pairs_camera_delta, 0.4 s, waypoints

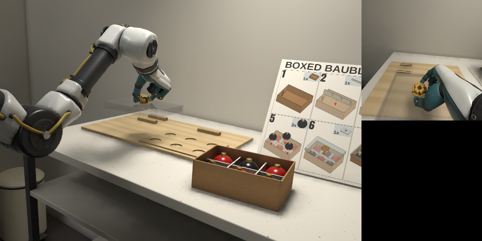R -105 -67 984, -40 69 60, 75 -13 65, 25, tips 15 19 124, 15 73 126, 7 45 63, -10 43 56, -22 42 51. Base. Camera 315, 5 -97 -25

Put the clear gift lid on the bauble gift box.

position x=+98 y=+18 z=-117 rotation rx=+0.1 ry=-1.5 rz=-0.3 grip=-15 thumb thumb_x=+1 thumb_y=+13 thumb_z=-2 index index_x=+1 index_y=-12 index_z=-2 middle middle_x=+0 middle_y=+0 middle_z=+0 ring ring_x=+0 ring_y=+0 ring_z=+0 little little_x=+0 little_y=+0 little_z=+0 | base forward=+0 left=+0 turn_left=+0.0
